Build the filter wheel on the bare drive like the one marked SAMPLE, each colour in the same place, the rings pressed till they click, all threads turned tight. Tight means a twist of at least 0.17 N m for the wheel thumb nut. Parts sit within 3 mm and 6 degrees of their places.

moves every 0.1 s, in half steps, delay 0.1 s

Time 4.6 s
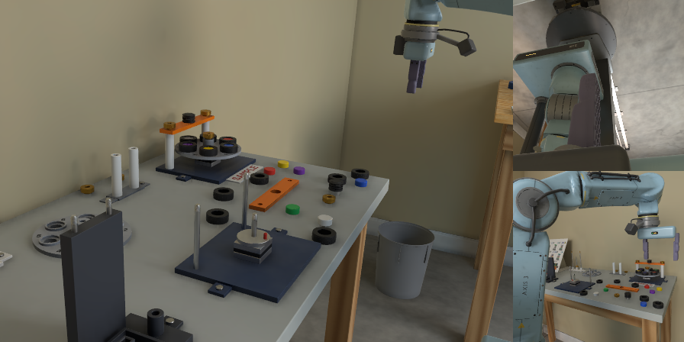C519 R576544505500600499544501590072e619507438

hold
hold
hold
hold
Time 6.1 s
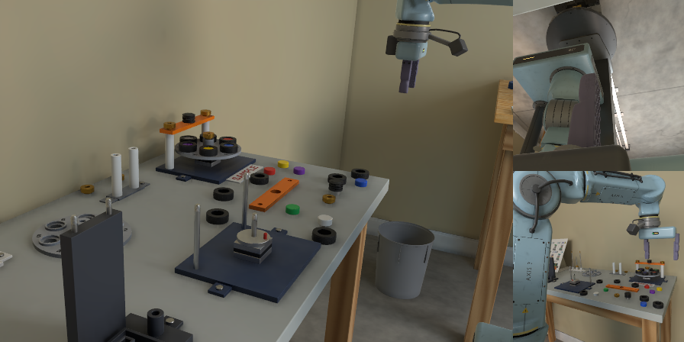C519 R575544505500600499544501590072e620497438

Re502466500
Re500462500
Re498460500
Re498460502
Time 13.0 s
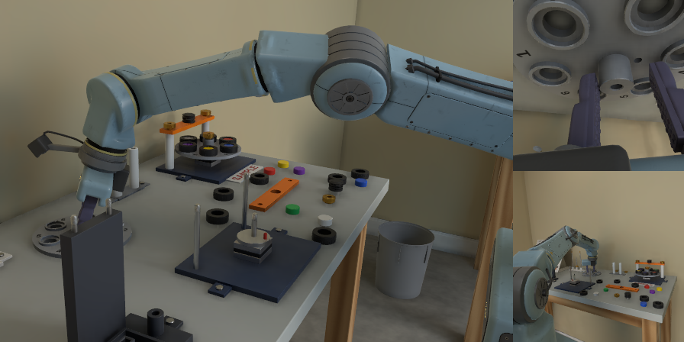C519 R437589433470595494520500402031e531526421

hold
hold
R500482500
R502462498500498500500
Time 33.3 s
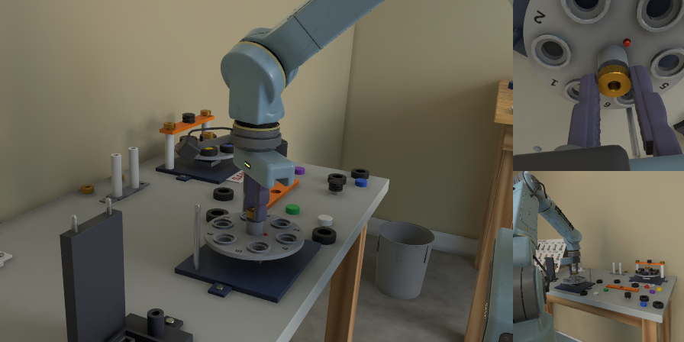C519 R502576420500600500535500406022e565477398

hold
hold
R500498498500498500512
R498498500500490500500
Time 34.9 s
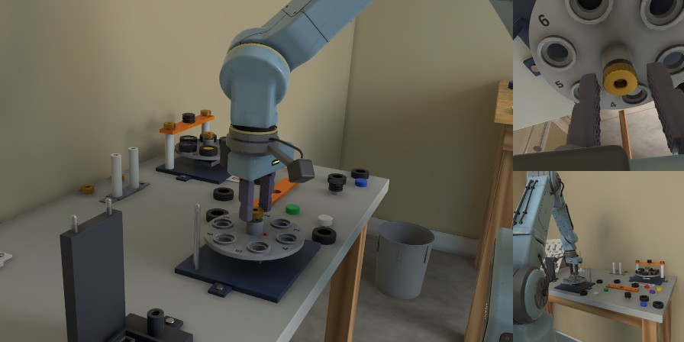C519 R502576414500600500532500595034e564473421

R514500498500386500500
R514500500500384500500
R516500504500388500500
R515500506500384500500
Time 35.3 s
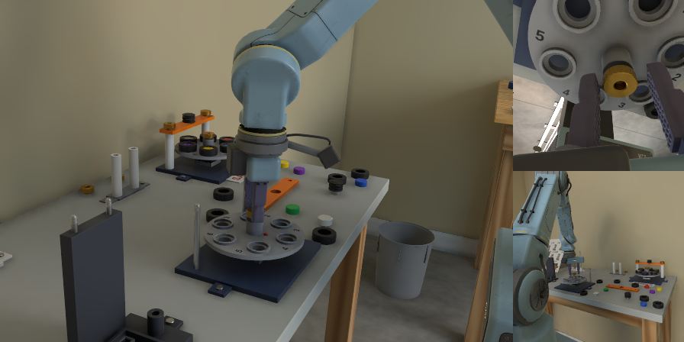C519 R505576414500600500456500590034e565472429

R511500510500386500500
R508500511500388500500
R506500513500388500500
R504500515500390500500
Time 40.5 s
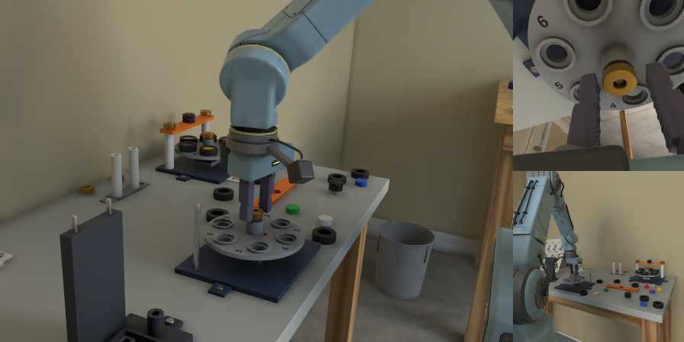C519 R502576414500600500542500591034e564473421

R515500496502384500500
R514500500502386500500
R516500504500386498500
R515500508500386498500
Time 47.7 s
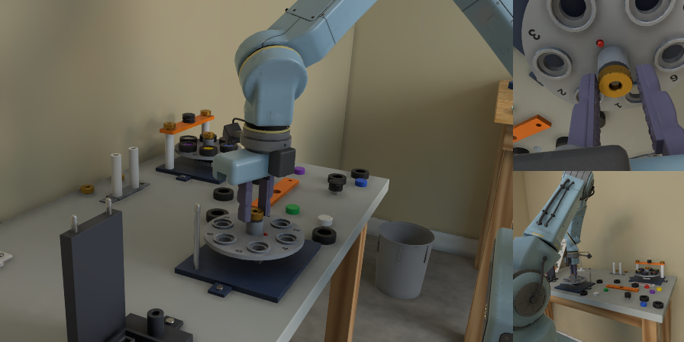C519 R506576420500600500426500432023e564477449

R501500490500576500500
R502500488500598500500
R500500488500606500500
R498500488500606500492
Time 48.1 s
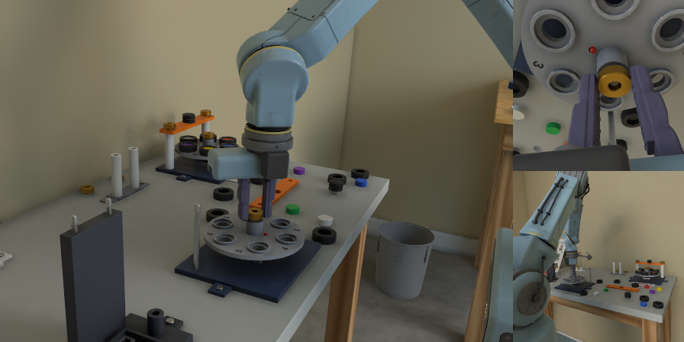C519 R506576418500600500401500489023e565474442

R496500487500604502500
R494500489500604502500
R494500489500606502500
R491500491500604502500
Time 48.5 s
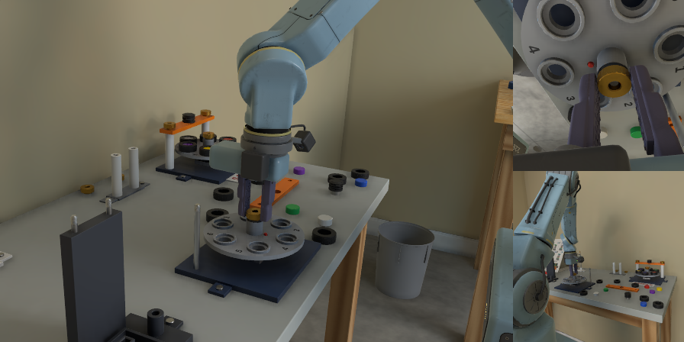C519 R506576416500600500422500562023e565473434

R491500493500604502500
R489500494500606502500
R488500496500604500500
R490500499500604500500
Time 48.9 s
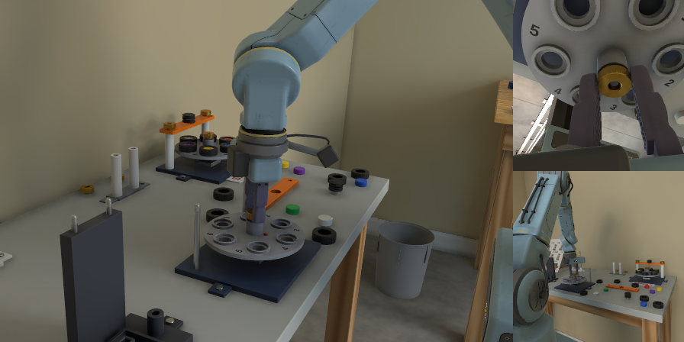C519 R504576415500600500489500599023e564473426

R490500501500604502500
R492500503500602502500
R492500503500602500500
R493500505500602500500
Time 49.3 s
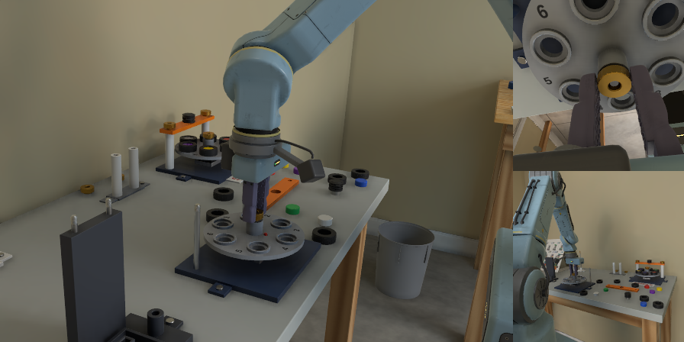C519 R502576415500600500562500578023e564473419

R495500505500600500500
R497500504500566500500
R500500500500528500500
R500500498
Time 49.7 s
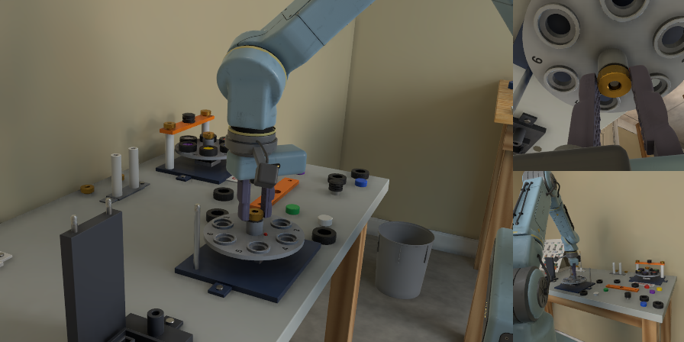C519 R501576417500600500592500538023e564474414

hold
hold
R500500498500512502500
R500500500500528502500
R500500500498534500500
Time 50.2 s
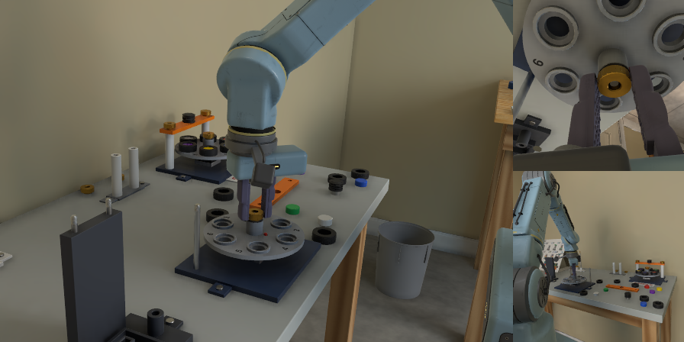C519 R501576417500600501595500531023e564474413

R500500500498536500500
R500500500500538500500
R500500500500538500500
R500500500500536502500
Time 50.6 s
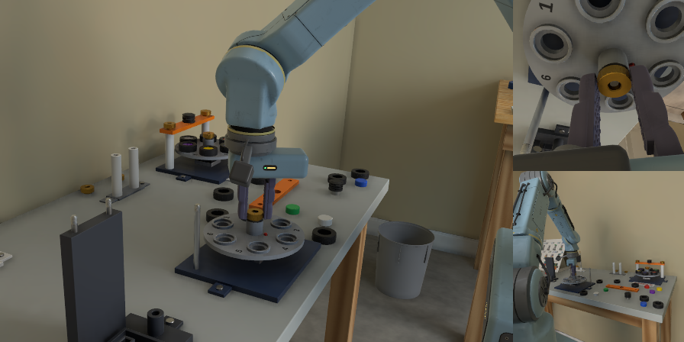C519 R500576418500600500600500499023e564475410

R502500500500536502500
R502500500498536502500
R502500500498538502500
R502500500500538500500
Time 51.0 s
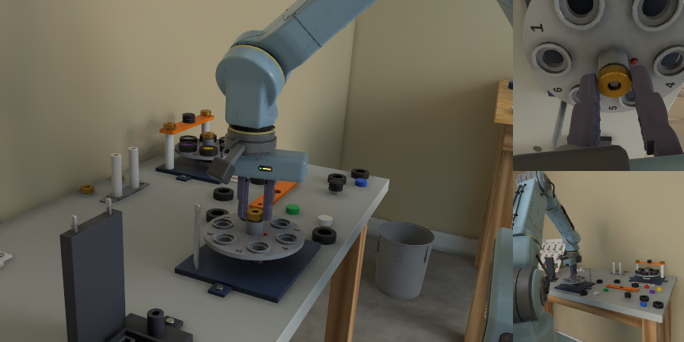C519 R501576418500600500597500474023e564475408

R500500500500500500500
hold
hold
hold
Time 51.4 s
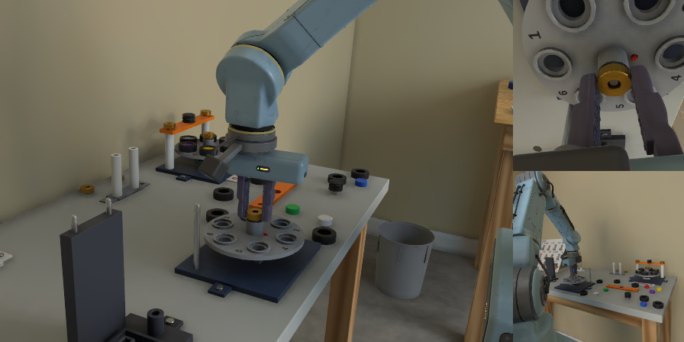C519 R500576418500600500596500470022e564475408

hold
R500500500500500500490
R502500502500508500500
R502500502500516500500
R502500502500512500500
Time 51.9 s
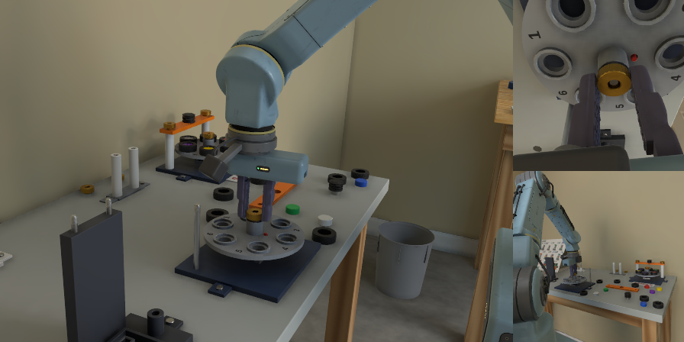C519 R501576418500600500594500465022e564475407

hold
hold
R502500502500510500500
R502500502500518500500
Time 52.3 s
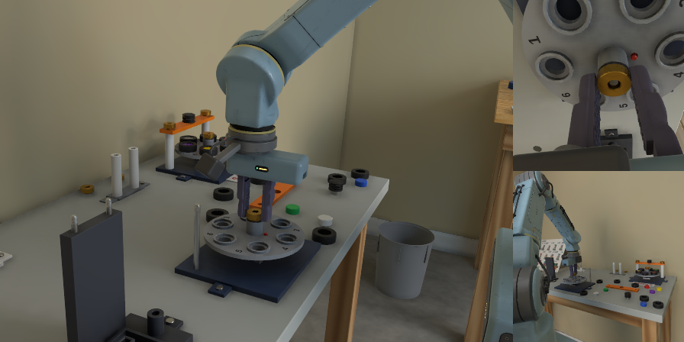C519 R501576418500600500593500463022e564476407

R502500502500514500500
R500500500
hold
hold
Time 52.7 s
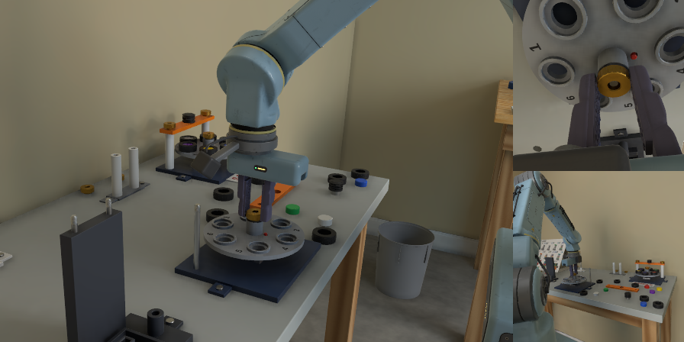C519 R501576419500600500589500455022e564476406

R500500500500514500500
R502500502500524500500
R500500502500518500500
R500500500
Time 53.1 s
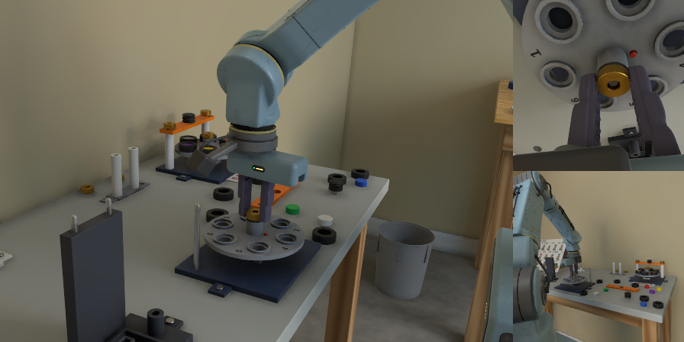C519 R501576419500600500583500445021e564476405

hold
hold
R500500500500514502500
R500500502500528502500
R500500502500520500500
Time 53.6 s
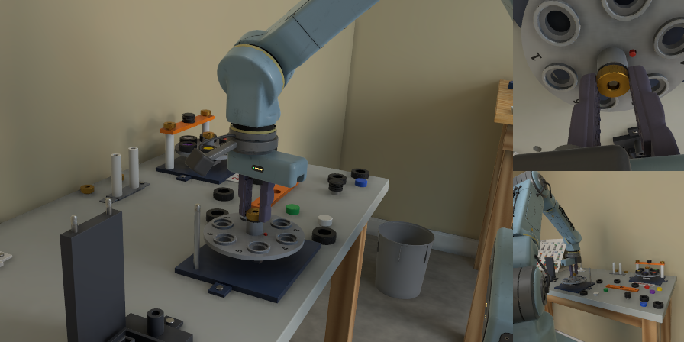C519 R501576419500600500578500437021e564476404

hold
R500500500500504500500
hold
hold
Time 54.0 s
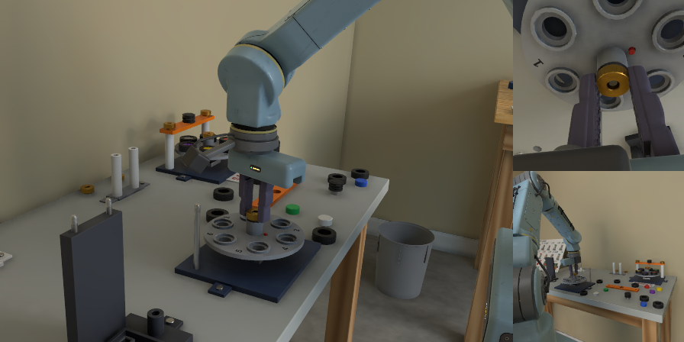C519 R501576419500600500575500434021e564476404

R500500502500502500510
R498500502500502500508
R497498504
R498494502
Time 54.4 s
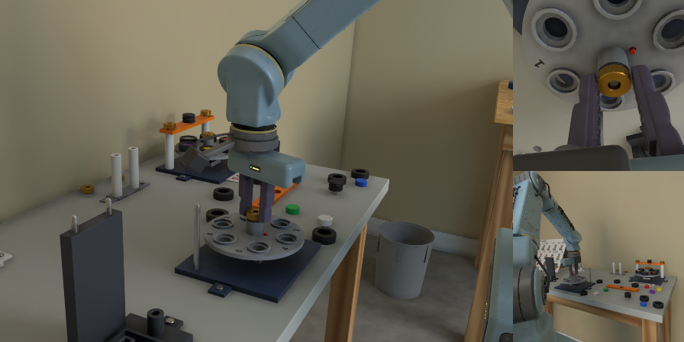C519 R501576420500600500575500434029e564476404

R500478500
R503464505502498500505
R522466529502486500500
R542478559500472500500
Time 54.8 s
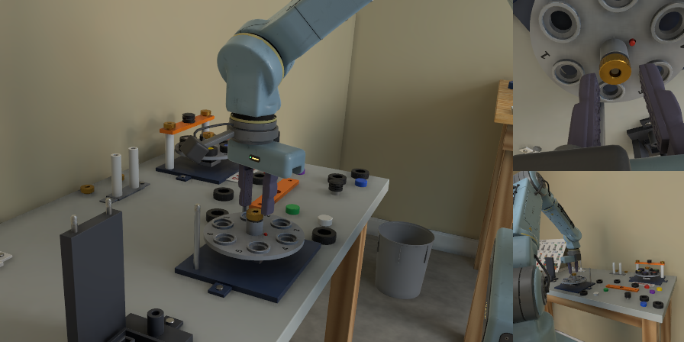C519 R502571421500600500576500435034e567473406

R559490581500464500500
R566500590500460500500
R567506593500458498500
R567508595500458498500
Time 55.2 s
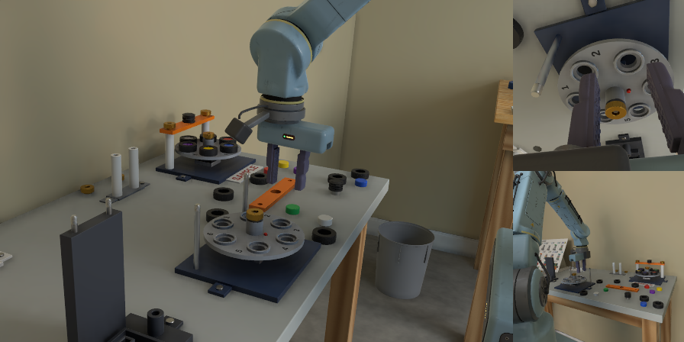C519 R514569439499600500591501459034e574466419

R567510595500458498500
R569512593500458498500
R567514593500458500500
R567516593500458500500
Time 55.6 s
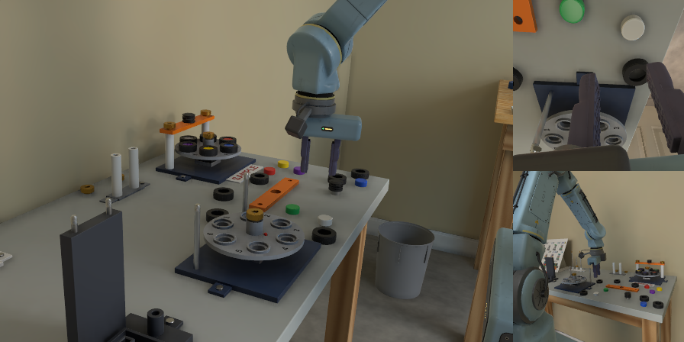C519 R531572463499600500600501495034e579463433

R565518592500458498500
R567520593500458498500
R568524591500460500500
R566528590502460500500
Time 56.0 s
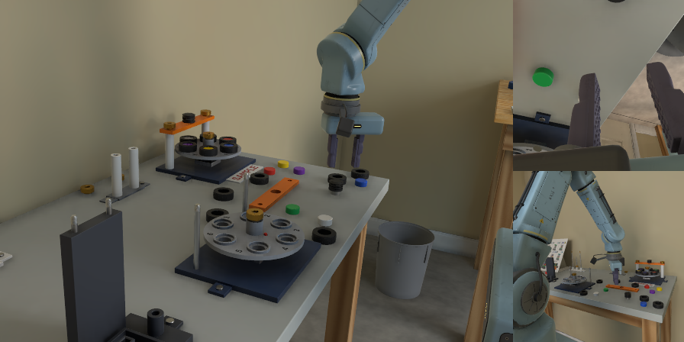C519 R543576481500600499597500523034e583463448

R559532581502462498500
R552536572500466498500
R537538552500476500500
R522534529500486500500
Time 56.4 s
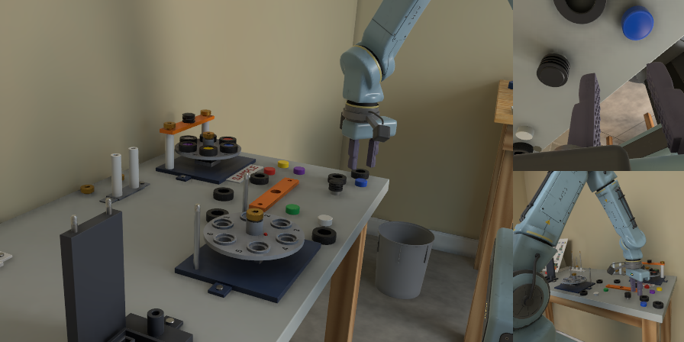C519 R556585499500600500587501549034e585467462

R510520512
hold
hold
hold
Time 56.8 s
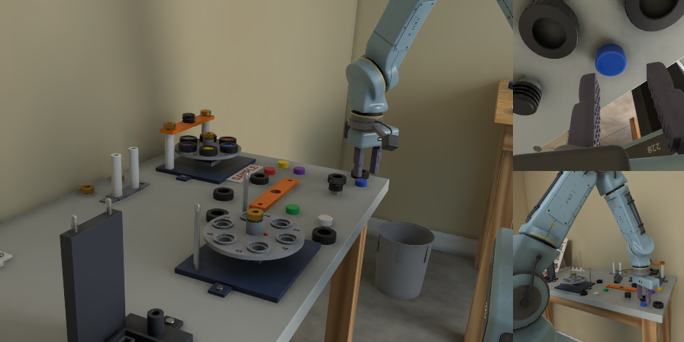C519 R557587500500600500586500551034e585469465

R496508501
R492518501
R494518501
R498514500
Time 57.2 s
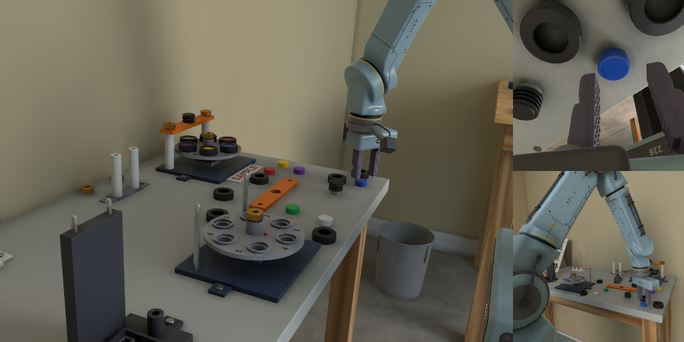C519 R556590501500600500586500551034e583470466

R500510500
R500506500500500500487
R502502500
R504502503
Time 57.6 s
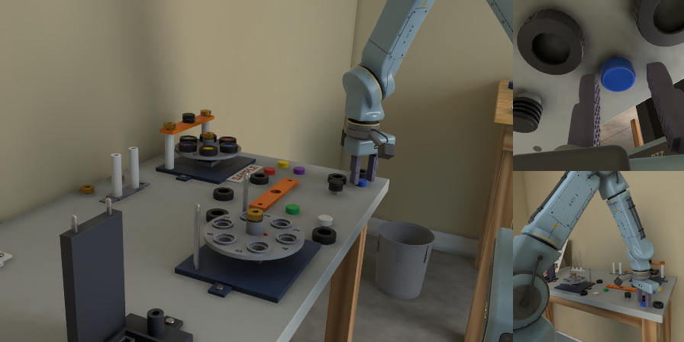C519 R556591501500600500586500551024e582471467

hold
R500500500500500500495
R500500500
hold
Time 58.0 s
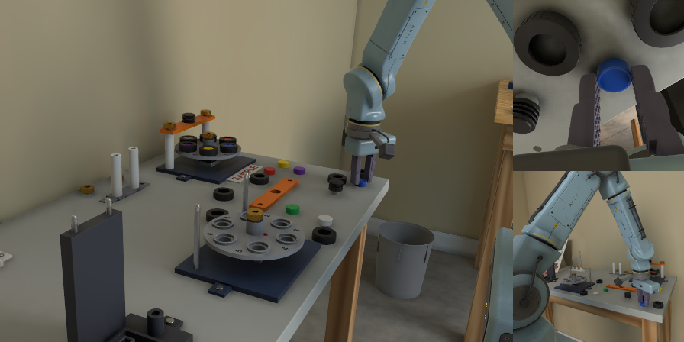C519 R556591501500600500586500551023e582471467

hold
hold
R500484500
R499466496500498500500
R486454472500492500500
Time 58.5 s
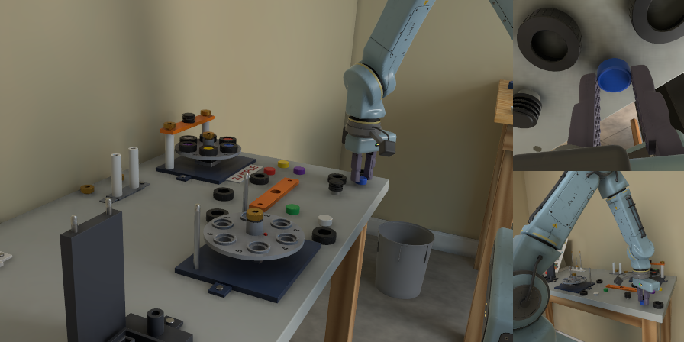C519 R556587500500600500585500552023e584469465

R472452443500484500500
R461462420500476500500
R453472404500470500500
R449480395500468500500
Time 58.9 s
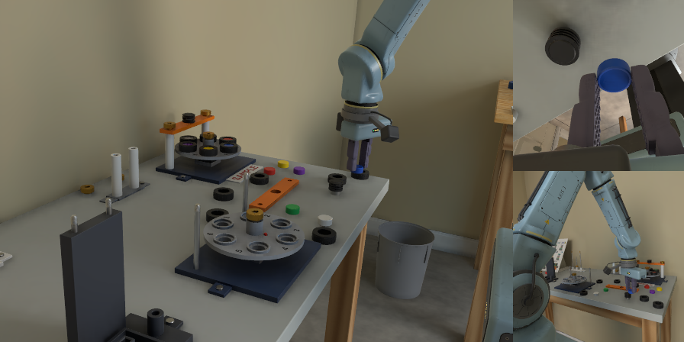C519 R549579484500600500576500565023e586463452

R449484393500468500500
R449488395500468500500
R450490398500470500500
R449492393498468500500
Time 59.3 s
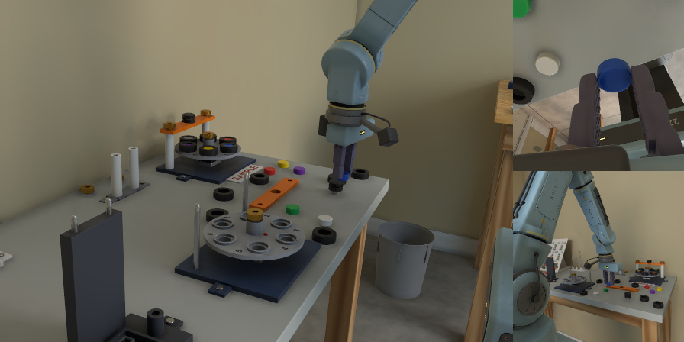C519 R538576461500600500558500582023e584461441

R449494393498468500500
R449496393500468500500
R451498396500470500500
R449500395500470502500
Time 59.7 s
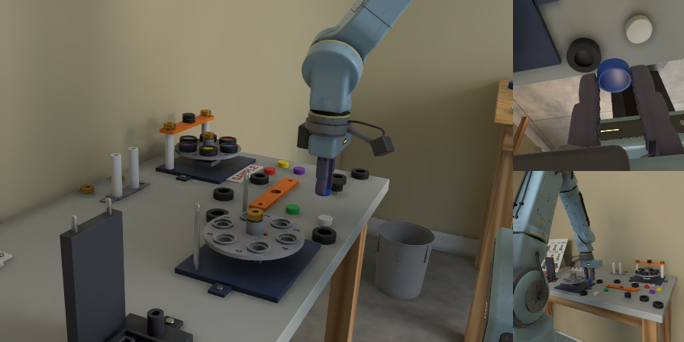C519 R526575434500600500533500594023e580462431

R450502398500470502500
R455504405500472500500
R458508413498474500500
R467512433498480500500
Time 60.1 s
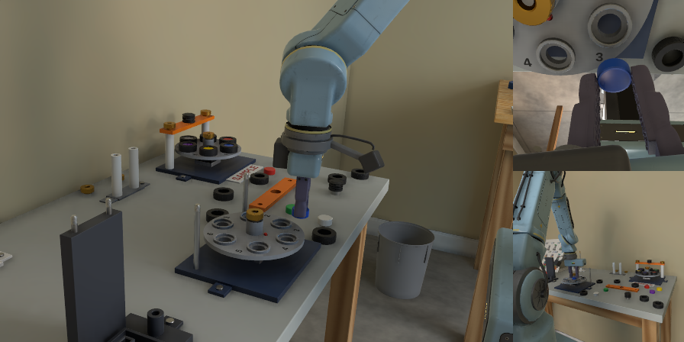C519 R517577414500600500513500599023e573466423

R478512454500486500500
R489508476
hold
hold
